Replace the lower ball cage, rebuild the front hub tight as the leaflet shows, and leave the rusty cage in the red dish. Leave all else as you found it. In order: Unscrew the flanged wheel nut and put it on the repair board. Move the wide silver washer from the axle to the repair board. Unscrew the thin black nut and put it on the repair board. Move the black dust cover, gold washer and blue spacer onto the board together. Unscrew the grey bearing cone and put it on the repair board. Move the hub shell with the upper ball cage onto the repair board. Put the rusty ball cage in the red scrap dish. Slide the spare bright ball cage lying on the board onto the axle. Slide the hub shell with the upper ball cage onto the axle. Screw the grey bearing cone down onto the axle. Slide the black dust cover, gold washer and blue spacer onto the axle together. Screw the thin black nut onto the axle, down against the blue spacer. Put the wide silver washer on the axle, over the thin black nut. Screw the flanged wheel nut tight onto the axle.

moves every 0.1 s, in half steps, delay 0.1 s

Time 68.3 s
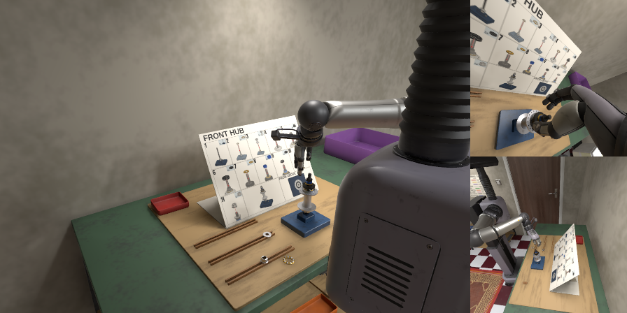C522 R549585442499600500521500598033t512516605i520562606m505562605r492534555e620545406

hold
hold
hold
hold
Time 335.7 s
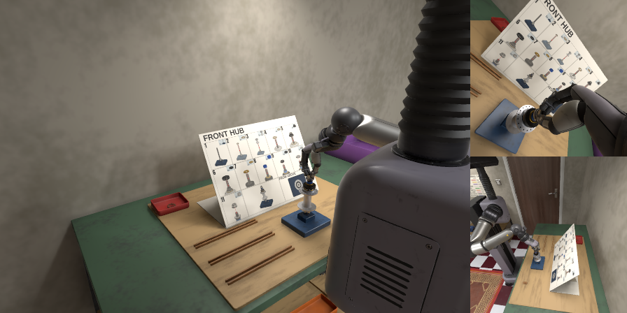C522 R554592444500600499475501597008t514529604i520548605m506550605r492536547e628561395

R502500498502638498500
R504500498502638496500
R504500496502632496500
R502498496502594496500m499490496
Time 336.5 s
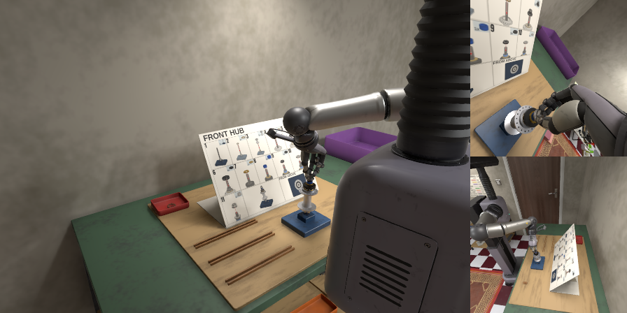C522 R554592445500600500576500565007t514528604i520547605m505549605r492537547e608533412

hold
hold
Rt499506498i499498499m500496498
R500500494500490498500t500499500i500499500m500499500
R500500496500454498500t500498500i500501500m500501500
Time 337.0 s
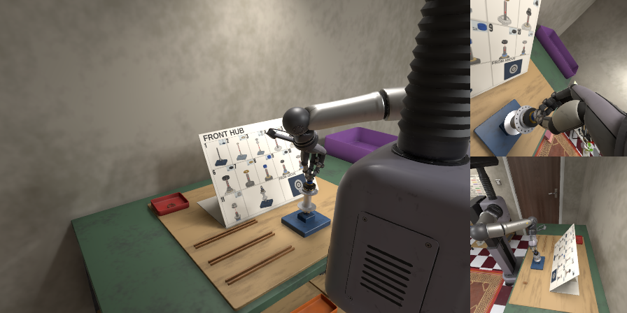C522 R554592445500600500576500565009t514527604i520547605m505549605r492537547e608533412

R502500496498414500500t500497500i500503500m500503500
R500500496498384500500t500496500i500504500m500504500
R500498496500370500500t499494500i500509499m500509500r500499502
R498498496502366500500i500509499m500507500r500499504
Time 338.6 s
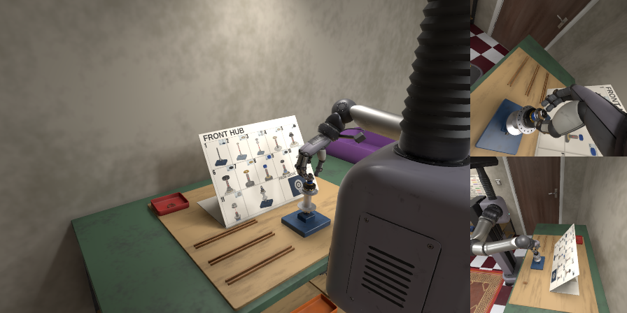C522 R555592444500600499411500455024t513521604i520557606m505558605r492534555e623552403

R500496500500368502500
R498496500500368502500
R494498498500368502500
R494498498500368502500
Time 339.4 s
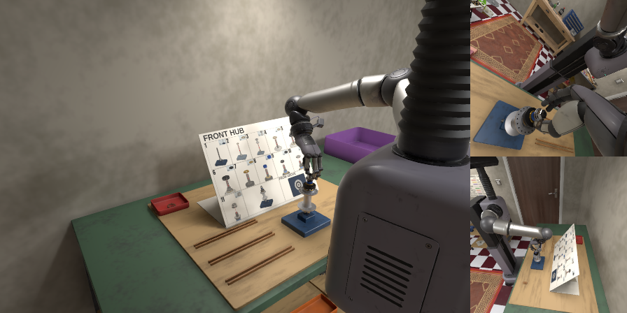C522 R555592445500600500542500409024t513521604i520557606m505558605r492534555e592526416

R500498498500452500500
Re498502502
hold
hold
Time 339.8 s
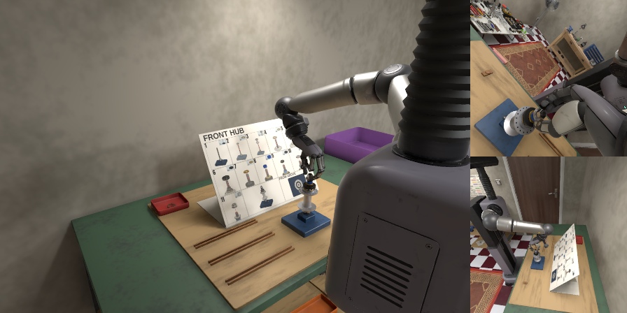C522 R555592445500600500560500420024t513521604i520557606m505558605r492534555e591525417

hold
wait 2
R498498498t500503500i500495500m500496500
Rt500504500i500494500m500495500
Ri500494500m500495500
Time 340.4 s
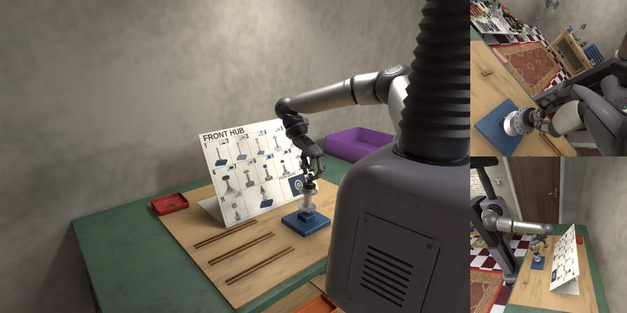C522 R555592445500600500560500420021t513522604i520555606m505556605r492534555e591525417

R498498496t500504501i500494500m500495500
Ri500494500m500495500
Rt500504500i500493500m500495500
Rt500501499i499498499m500495499
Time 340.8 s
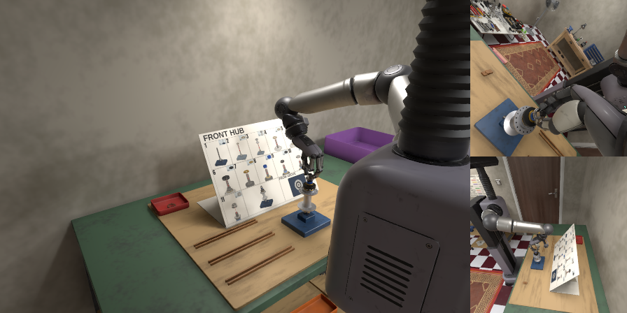C522 R554592444500600500560500420012t513525605i521549606m505550606r492534555e591525417

R498500498500504500500t500506498i499496498m500498499
R498500500500528500500t501512497i498494498m500497498r500500499
R498500500500558500500t502517495i498492497m500494497r500500498
R498500498500592500500t502517495i498491497m500493496
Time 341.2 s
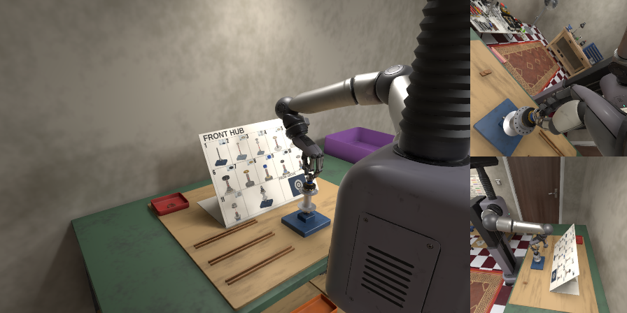C522 R554592444500600500553500415010t512526605i520548606m505550606r492534554e592526417

R500500498500616500500m500492496r500500498
R500500498500630500500r500500498
R500500498500634500500m499491496r500500498e592540474
R500500498500636500500
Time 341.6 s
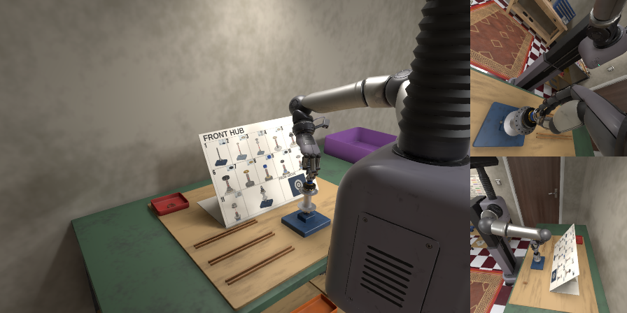C522 R554592444500600500490500400009t510527605i520547606m506550606r492534552e602529414

R502500498500636500500t505516495r500500498
R498500498500636500500
R498500498500636502500e597658428
R498500498500638502500t507515495m499489495r500500498
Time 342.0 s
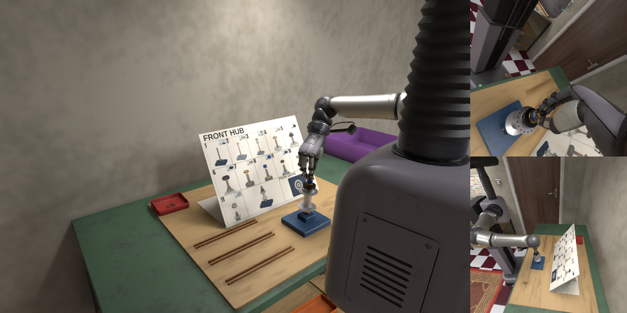C522 R554592444501600500422501437009t510527604i520547606m505551606r492534550e621547405

R500500498500640502500t507517495m499491496
R500500498500640500500e541602422
R502500498500638500500m500492496r500501499
R502500496502638500500e522550445
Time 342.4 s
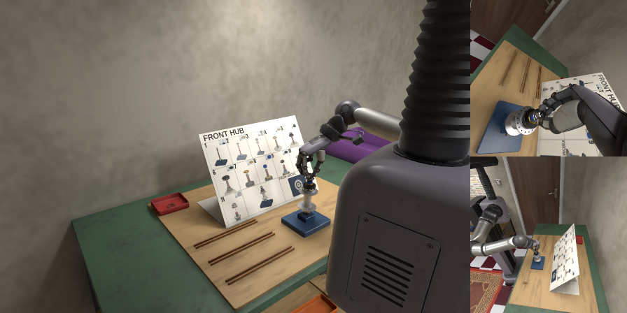C522 R554592444500600500401500512009t511527605i520547606m504550605r492534548e629566392

R502500496502638498500
R500500496502638500500
R498500496502638500500t505515495m500490496r499501499e493478522
R498500496502638500500
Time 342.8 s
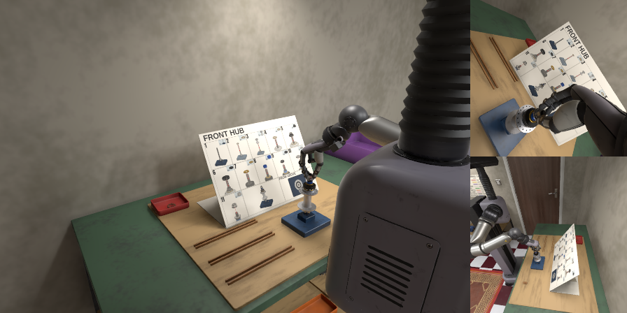C522 R554592445500600499439501579009t512528605i521549606m505551605r492535548e630567390

R498500496502638500500
R498500496502638498500
R496500496502638498500
R498500496500638496500
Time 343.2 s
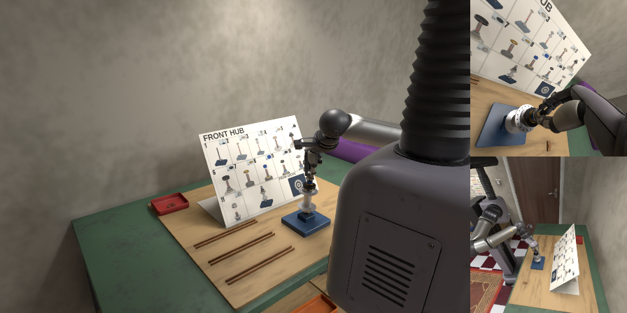C522 R554592445499600499515501599009t512528605i521549606m505551606r491536547e623551403

R498500496502632496500
R498498496502594496500
hold
R498498496500518498500
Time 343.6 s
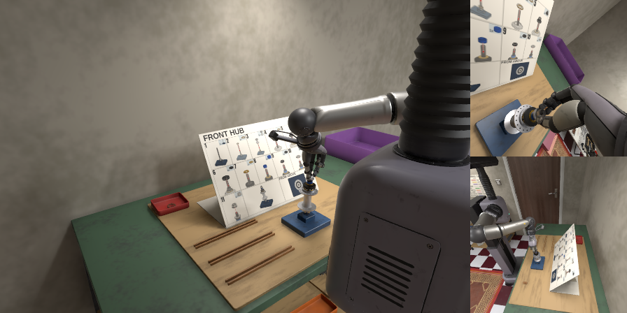C522 R555592444500600500573500568009t513528605i521549606m505551606r491536547e609533412

hold
hold
Ri497488496m500495497
Rt502507498i499494498m500497499
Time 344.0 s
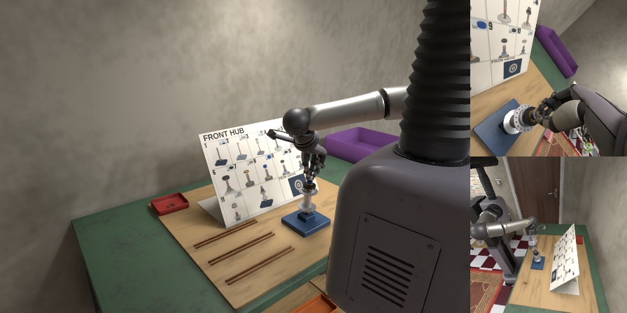C522 R555592444501600500576500565008t513528605i521549606m505548605r491536547e608532412

R496498498500498500500t500499500i500499500m500499500
R498500498500474500500t500498500i500501500m500501500
R498500498500434500500t500497500i499503500m500503500
R498500498500396502500t500497500i499504500m500504500
R498498498500376502500t500493500i500509499m500508500r500499502
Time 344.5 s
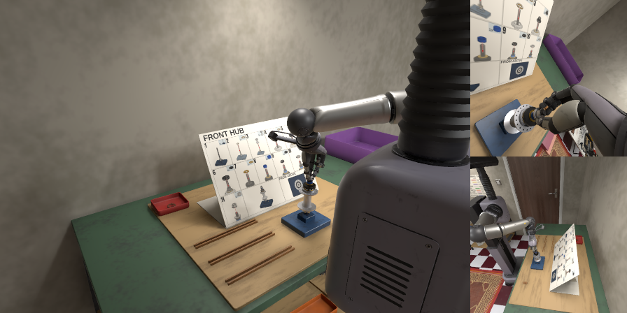C522 R555592444500600499554500584014t513525605i521553607m505551605r491536547e616539409

R496498498500370500500t500496500i499507499m500509500r501498505
R496498498502368500500i500504499r501498506
R498500498504368498500i499500499m500502500r501499505
R502500500504368500500r500500504
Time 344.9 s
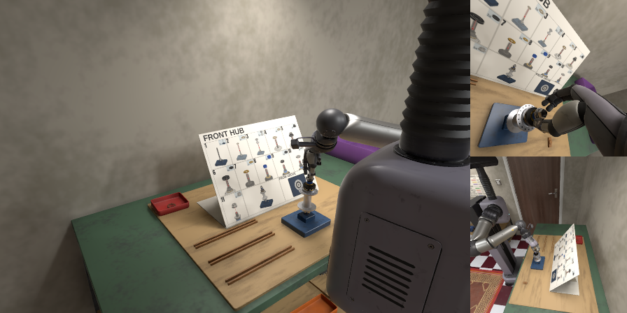C522 R554592444500600498480502598025t513521605i520559605m505559605r492534552e627565395

R504500500504368500500i500499500
R502498500502368500500e507516478
R500498500502366500500r500500501
R498498502502366502500e488482527
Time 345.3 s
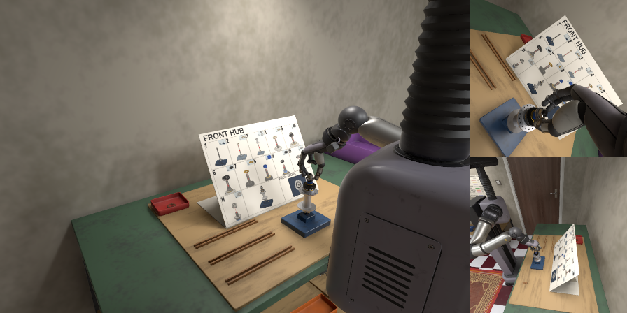C522 R555592444501600499418501557024t513521605i520558605m505558605r492534555e630570389

R496498502502366502500
R496496500500366502500
R498496498500366502500
R498496498500368502500
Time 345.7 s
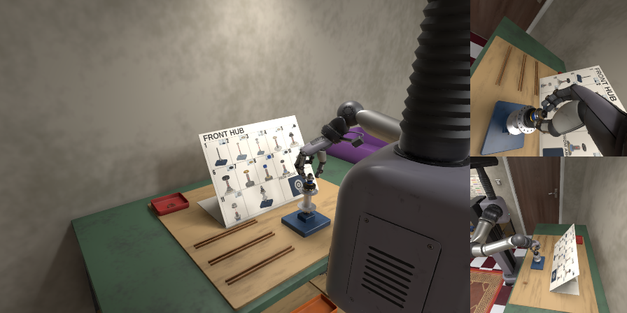C522 R555592444501600500402501483024t513521605i520558605m505558605r492534555e626560398

R498496500500368502500
R498496500500368502500
R498496500500368502500e392374563
R496498498500368502500
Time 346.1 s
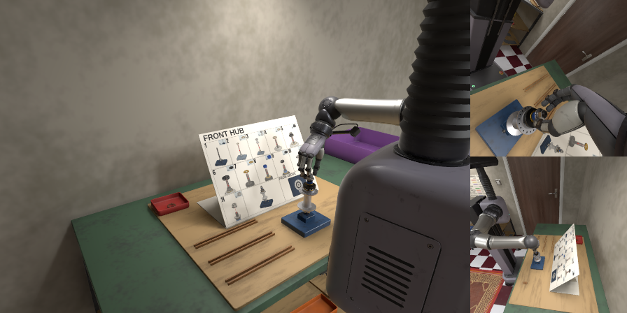C522 R555592444501600500441500419024t513521605i520558605m505558605r492534555e613536410

R494498498500368502500
R496498498500366502500
R496498498498390500500
R498498498498432500500
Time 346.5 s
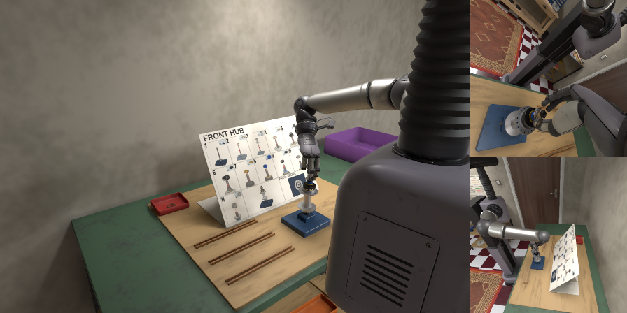C522 R554592444500600500512500401024t513521605i520558605m505558605r492534555e597528416

R498498498500470500500
R500498498
hold
hold
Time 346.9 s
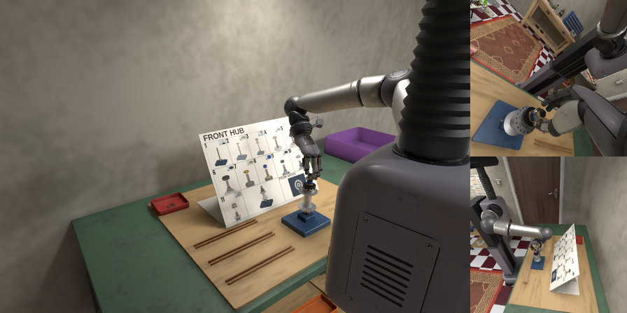C522 R554592444500600500525500403024t513521605i520558605m505558605r492534555e594527416

Rt499505500i500495500m500497501
Rt499506500m500496501
R498498496i500494500m500495500
Rt500506500i500494500m500494500
Rt500502500i500494500m500494500
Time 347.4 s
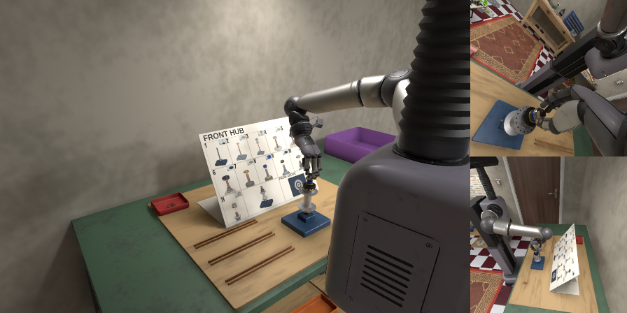C522 R554592444500600500525500403015t512526605i520552606m505554606r492534555e594527416

R498498498500498500500t500501500i500494500m500494500
Rt500500499i500499499m500494499
R498500498500504500500m500494499
R498500500500528500500t501510497i499494498m500497498
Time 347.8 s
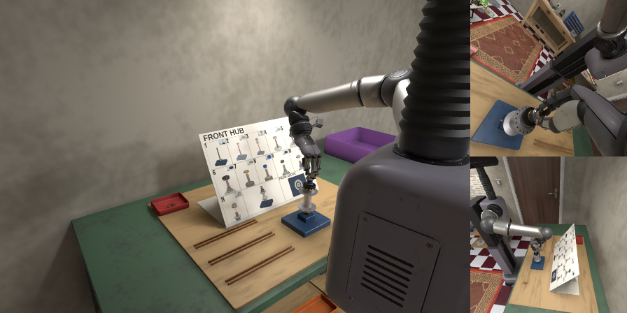C522 R554592444500600500526500403011t512525605i521549606m505548606r492534555e594527416

R498500500500558500500t501515496i498491498m499495497r500500497
R500500502500588500500t502518495i498490498m499493496
R500498500500610500500t502514496i498492497
R500500500500620500500t503513496r500500498e592544468
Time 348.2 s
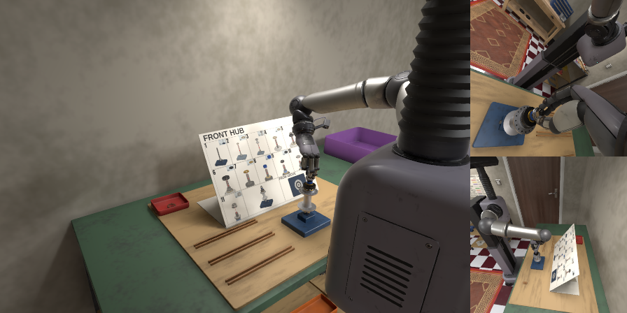C522 R554592444500600500491500400008t511528604i521548606m505549606r492534553e601529415

R502500500500624500500t504515495i498491496m500491495r500500498
R502500500500626500500t505516495i497490497m500490495r500500498
R500500500500626500500t506518494i497490496m500489494r500500498e602634436
R500500498500626500500i497489496m499487494r500500498
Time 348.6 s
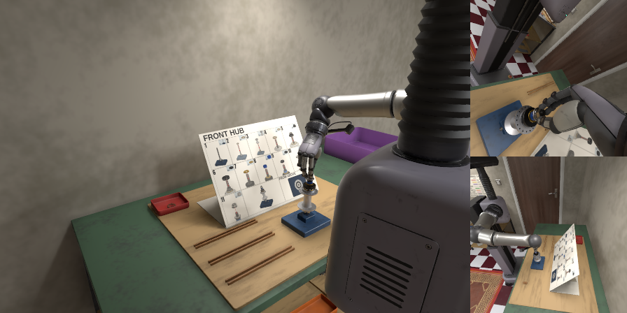C522 R554592445500600500428501431008t509528604i520548606m506550606r492534551e619544406

R502500498500628502500t507518494m499488494r500500498
R502500498500628500500r500501498
R504500498500628500500
R504498498500626500500
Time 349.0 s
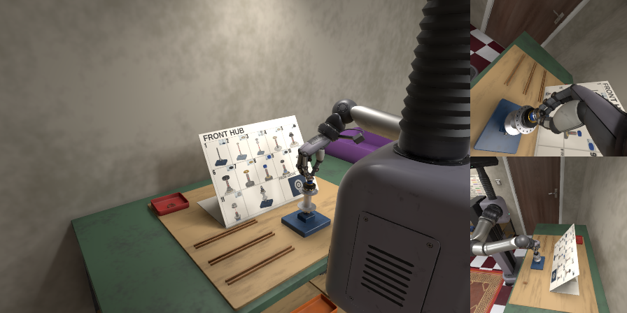C522 R554592445500600500400500497008t509528604i520547606m506549606r492535548e628564395

R504498496502626500500e523540449
R504500494502626500500t508518494r500501499
R502500494502628500500
R502500494500628500500e497486512
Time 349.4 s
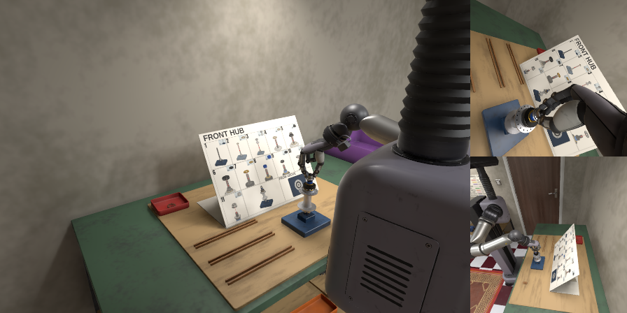C522 R555592445500600500424500565008t510528604i520548606m506550606r492536547e631568388

R501500492500626500500
R501498492500626500500
R499498492502624498500
R499498492502614498500
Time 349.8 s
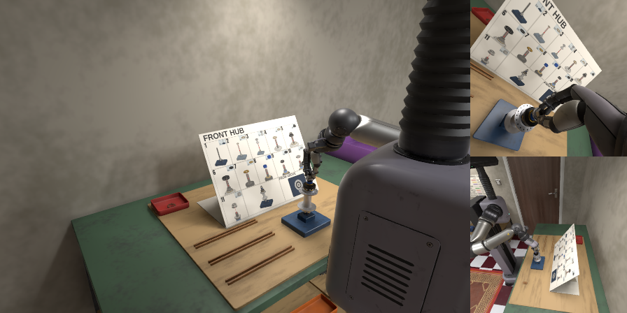C522 R555592445499600499487501599008t511528605i521548606m506550606r492536547e627560397

R498498494502600498500
R500498494502568498500
Rt509517494i497488495
hold
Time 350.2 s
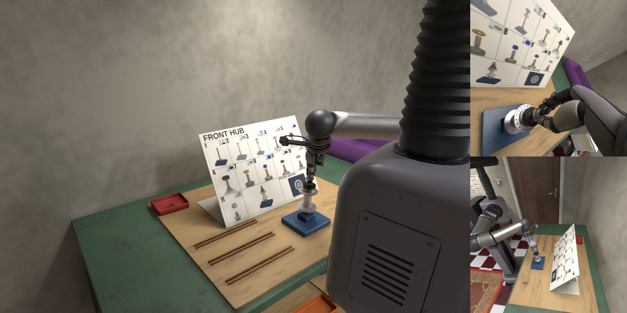C522 R555592445499600501538500592008t510529604i521548606m506550606r492536547e620546406

hold
hold
Rt508513496i498491497m498490496
Rt503505499i499497499m499497499
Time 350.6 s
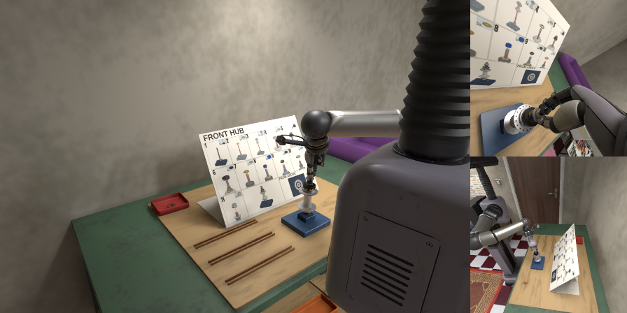C522 R555592445499600501541499591008t510528604i521548606m506550606r492536547e620545406

R498498496498498498500t500499500i500501500m500501500
Rt499498500i499502500m501504501
Rt500496500i499502499m501505500
Rt500495500i499503499m501505500
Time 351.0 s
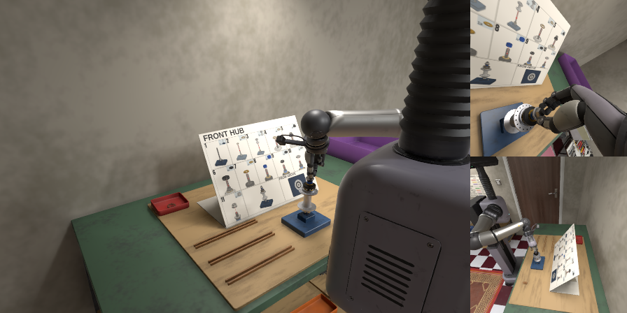C522 R555592444500600500540500592012t510527605i521551606m506551607r492536547e620545406

Rt501493500i500508499m500507499r500499504
Rt502496500i500508499r500498505
Ri500505500m499503499r500498506
Ri500501500r500499504
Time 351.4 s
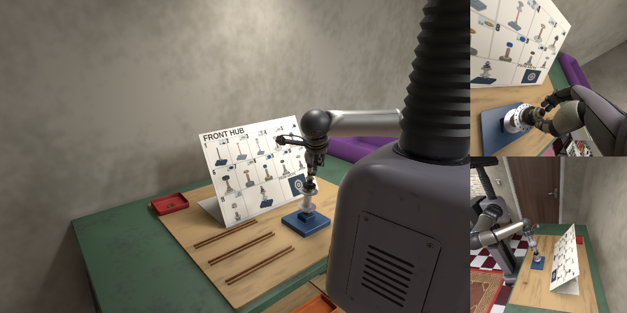C522 R555592444500600500540500592025t511521605i520558605m506558606r492534551e620545406

R498490498500488500500t501493500i500506500m500507500r500500503
R498474498500466500500t501484500i500514500m500515500r500500502
R498456498500444500500t501483500i500516500m500516500
R500442498502432500500r500500501
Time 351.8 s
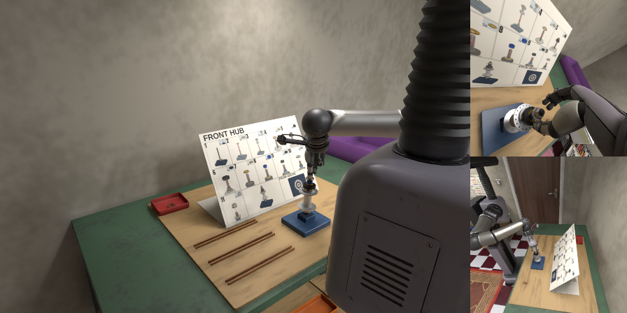C522 R555590444500600500530500595043t512512605i520568605m506568606r492534555e623550403

R508438493502430500500
R525442482502432500500
R548450469500436500500
R567458458500442500500
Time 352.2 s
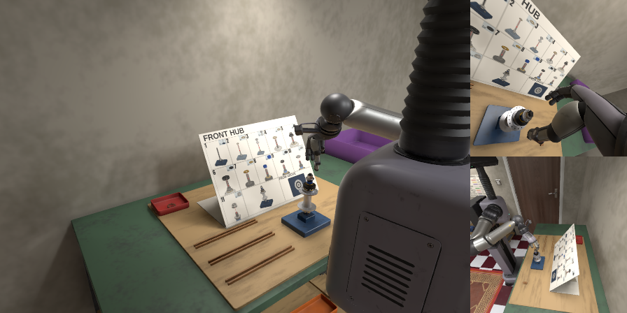C522 R557580443500600500490500600059t513503605i520575605m506575605r492534555e628564394

R573466455500450498500e525572423
R565472458500460498500
R546480469500470498500
hold
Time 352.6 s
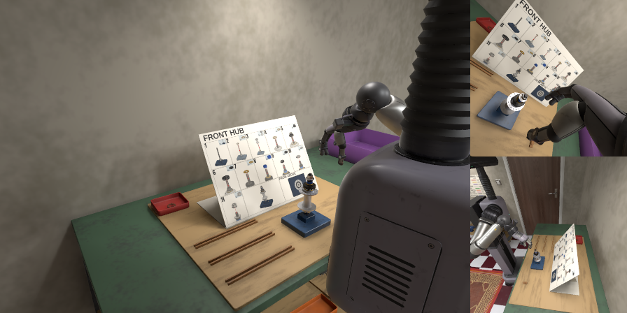C522 R569574436500600500463499593060t513503605i520575605m506575605r492534555e631575383

hold
R500500498
hold
hold
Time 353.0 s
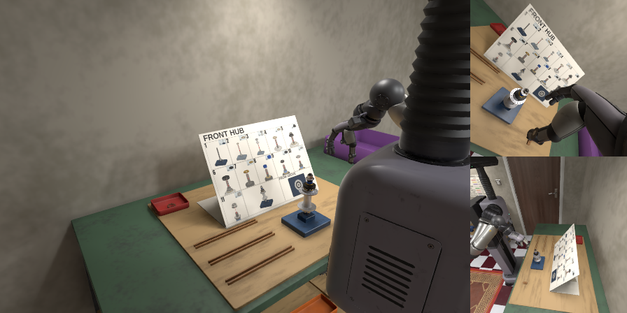C522 R571573434500600500458500591060t513503605i520575605m506575605r492534555e631576382

hold
hold
hold
hold
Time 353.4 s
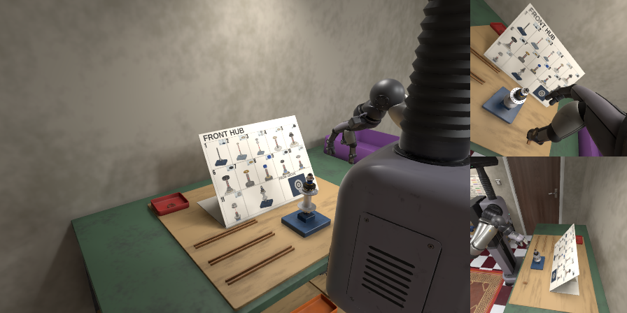C522 R571573434500600500458500591060t513503605i520575605m506575605r492534555e631576382

R496498500
hold
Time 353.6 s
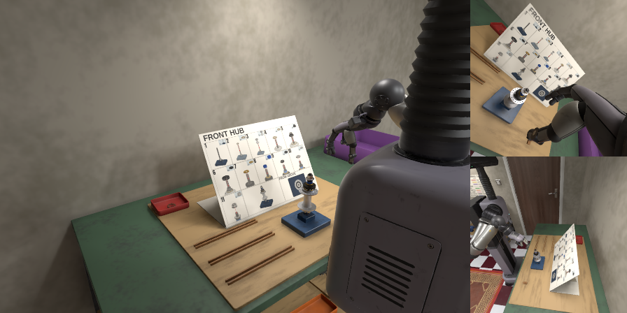C522 R571573434500600500458500591060t513503605i520575605m506575605r492534555e631576382

hold
hold
hold
hold
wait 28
done
